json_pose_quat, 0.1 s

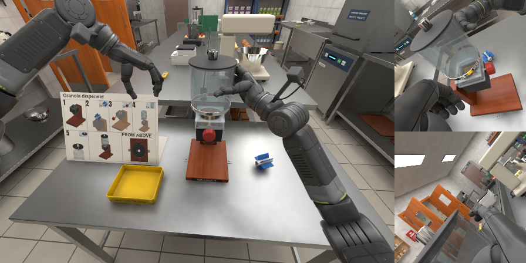R 600 -10 381, 20 98 8, 97 -21 13, 96, tips 15 -36 106, 21 130 107, 4 131 108, -13 131 104, -31 125 83. L 555 206 346, 0 0 -100, -41 91 0, 48, tips 15 -15 124, 21 -78 126, 4 -79 125, -12 -79 122, -27 -80 109. Base. Head 5 34. Camera 126 9 561, 77 7 -63, 9 -100 -1
{"right": {"position": [0.600, -0.010, 0.381], "rotation": [0.427, -0.497, -0.460, -0.599], "gripper": 0.096, "thumb": [0.015, -0.036, 0.106], "index": [0.021, 0.130, 0.107], "middle": [0.004, 0.131, 0.108], "ring": [-0.013, 0.131, 0.104], "little": [-0.031, 0.125, 0.083]}, "left": {"position": [0.555, 0.206, 0.346], "rotation": [0.002, 0.211, -0.978, 0.001], "gripper": 0.048, "thumb": [0.015, -0.015, 0.124], "index": [0.021, -0.078, 0.126], "middle": [0.004, -0.079, 0.125], "ring": [-0.012, -0.079, 0.122], "little": [-0.027, -0.080, 0.109]}, "base": [0.000, 0.000, 0.000], "head": [0.090, 0.597]}

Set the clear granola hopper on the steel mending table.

{"right": {"position": [0.600, -0.002, 0.382], "middle": [0.004, 0.130, 0.108], "little": [-0.030, 0.125, 0.083]}}
